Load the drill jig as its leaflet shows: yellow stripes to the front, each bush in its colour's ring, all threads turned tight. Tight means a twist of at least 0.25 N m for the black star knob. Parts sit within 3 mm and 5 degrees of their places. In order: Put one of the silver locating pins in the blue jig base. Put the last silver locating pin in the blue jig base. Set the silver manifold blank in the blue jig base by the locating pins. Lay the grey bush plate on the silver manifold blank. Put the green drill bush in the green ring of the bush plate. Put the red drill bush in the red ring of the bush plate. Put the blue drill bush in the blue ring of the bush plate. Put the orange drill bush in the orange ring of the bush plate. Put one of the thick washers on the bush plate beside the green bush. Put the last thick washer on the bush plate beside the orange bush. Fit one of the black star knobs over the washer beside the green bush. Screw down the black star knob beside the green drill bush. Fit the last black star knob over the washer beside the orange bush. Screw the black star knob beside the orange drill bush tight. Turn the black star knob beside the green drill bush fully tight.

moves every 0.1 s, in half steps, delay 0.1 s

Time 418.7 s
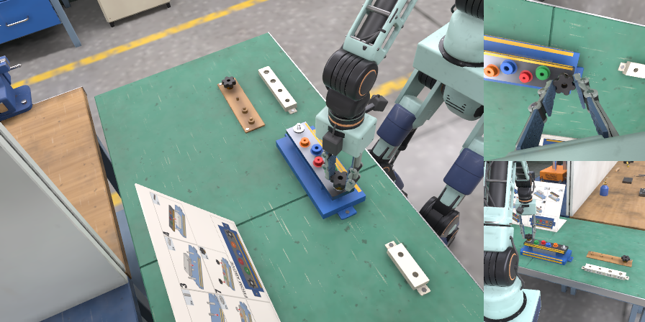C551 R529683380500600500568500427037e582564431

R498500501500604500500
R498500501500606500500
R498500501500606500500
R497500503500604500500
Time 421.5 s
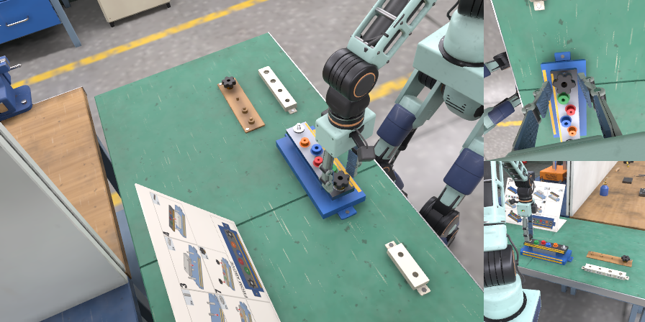C551 R529683381500600500422500438054e590565421

R500500500501396498500
R500500500501396498500
R500500500500394500500
R500500500500394500500
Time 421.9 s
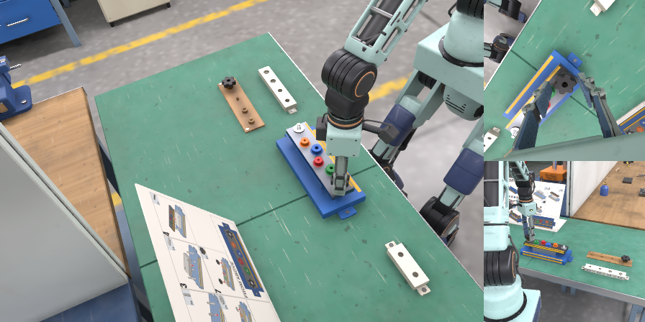C551 R529683381500600500481500402054e586564425

R500500500500396500500
R500500500500394500500
R500500500500396500500
R500500500500394500500
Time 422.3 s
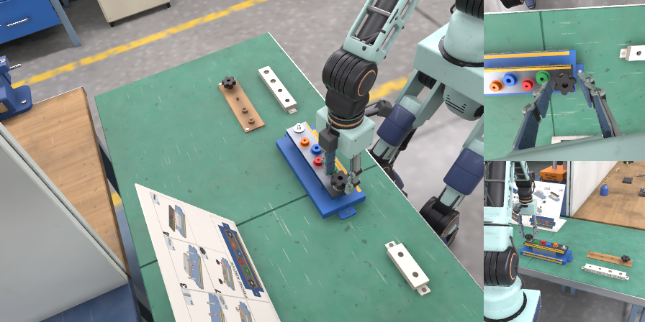C551 R529683381500600500566500425054e583564430

R500500500500394500500
R500500500500394500500
R500500500500398500500
R500500500500396500500
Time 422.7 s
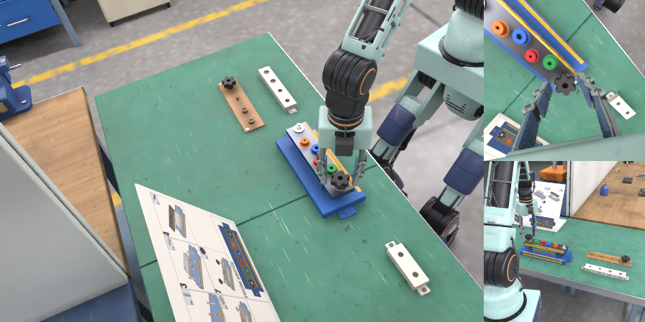C551 R529683381500600500600500495054e579564434

R500500500500394500500
R501500498500396500500
R501500498500396500500
R500500500500396500500
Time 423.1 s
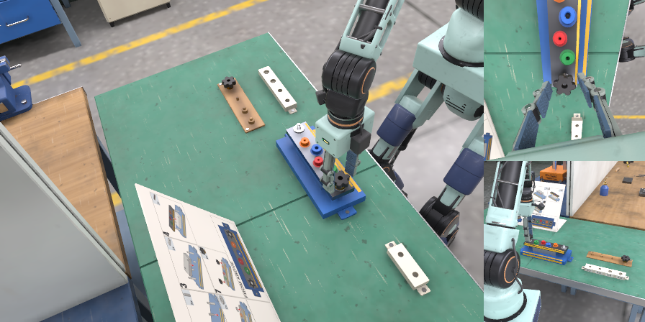C551 R529683380500600500573500569054e575565438

R500500500500396500500
R502500501500396500500
R500500500500394500500
R500500500500420500500
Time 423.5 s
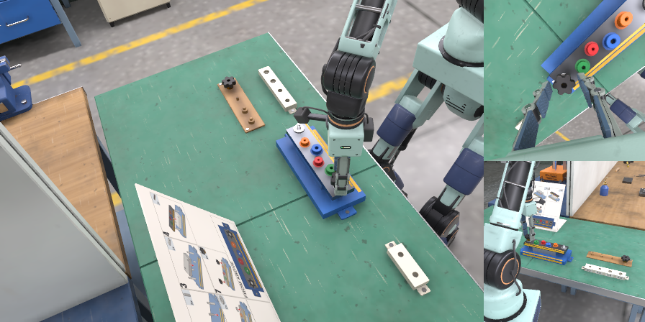C551 R529683381500600500501500600054e570567443

R500502500500462500500
hold
R500500500
hold
R500500500500500500460
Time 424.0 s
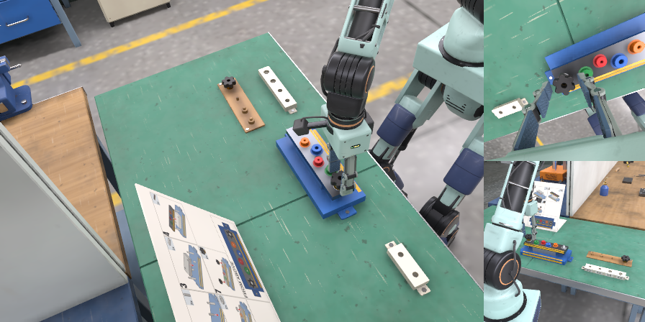C551 R529683380500600500474500597054e568568445

R500500500500500500460
R500500500500500500460
R500500500500500500460
R499500502500500500490
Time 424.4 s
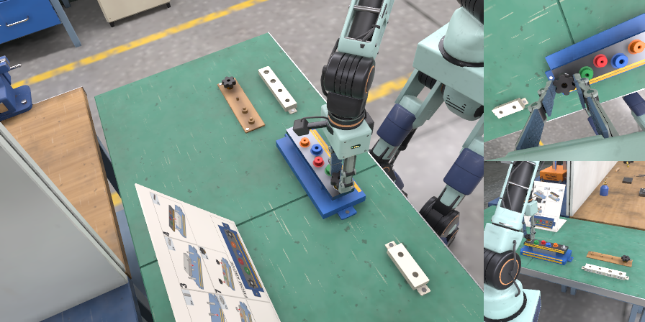C551 R529683380500600500474500597037e568568445

R499500502500500500490
R499500502500524500490
R499500502500568500500
R499500502500600500500
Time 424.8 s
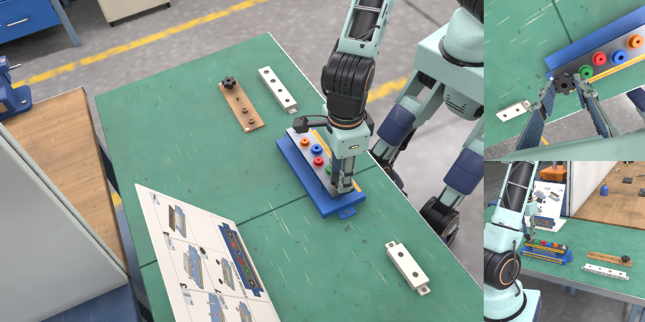C551 R529683380500600500489500599037e568568444

R499500502500608500500
R499500502500608500500
R499500502500610500500
R499500502500612500500
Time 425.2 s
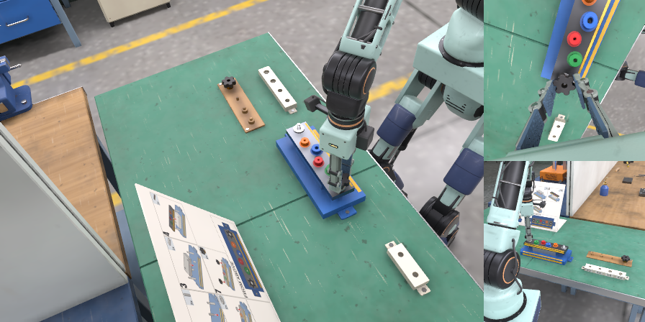C551 R529683380500600500564500577037e573566440

R499500502500610500500
R499500502500608500500
R499500502500606500500
R499500502500608500500
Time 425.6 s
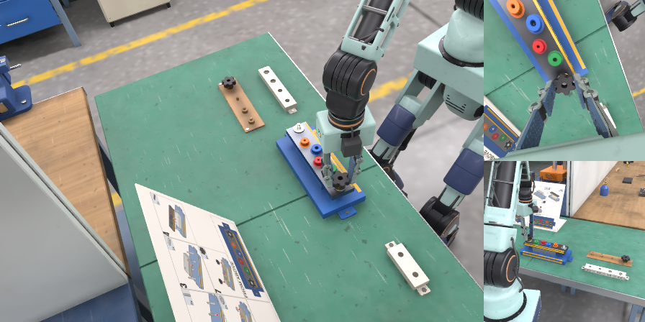C551 R529683380500600500600500506037e577565435

R499500502500610500500
R498500501500610500500
R498500501500610500500
R498500501500608500500
